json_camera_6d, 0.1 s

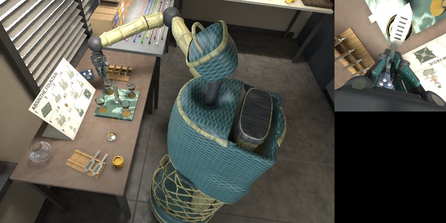R -441 -253 1392, -8 61 78, -78 45 -43, 12. Base. Camera 1869, 7 -62 -78
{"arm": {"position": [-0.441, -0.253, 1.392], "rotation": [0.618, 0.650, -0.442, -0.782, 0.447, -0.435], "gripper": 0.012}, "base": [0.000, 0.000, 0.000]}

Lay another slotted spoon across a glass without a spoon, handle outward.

{"arm": {"position": [-0.441, -0.250, 1.395], "rotation": [0.617, 0.650, -0.443, -0.782, 0.447, -0.435], "gripper": 0.008}, "base": [0.000, 0.000, 0.000]}
